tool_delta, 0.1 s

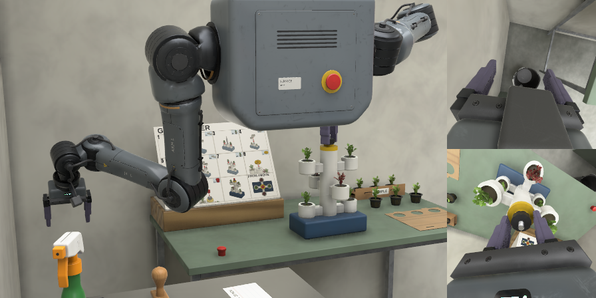R 335 315 1845, 0 100 0, -58 0 -81, 44. L -439 473 1546, -14 90 41, 95 0 32, 94. Base. Camera 624, 0 18 98, 100 2 0

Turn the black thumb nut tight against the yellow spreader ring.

R500500500500500448500 L500500500 B500500500
